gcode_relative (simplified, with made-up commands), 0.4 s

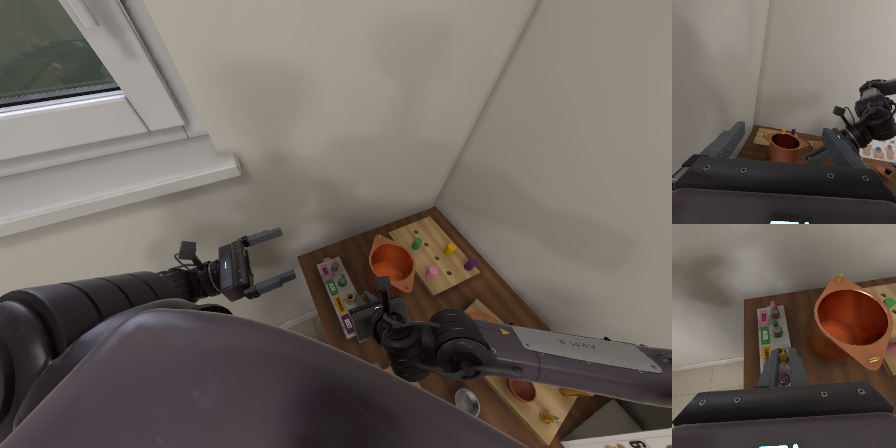R 321 47 142, 50 46 -73, 68 -74 0, 13. L 290 230 286, 73 -69 4, -69 -72 11, 110. Base. Camera 120 31 698, 55 25 -80, 41 -91 0

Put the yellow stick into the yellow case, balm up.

T1 G91 G1 X-14.3 Y2.8 Z-11.5 A0.0 B0.0 C0.0 S10.2
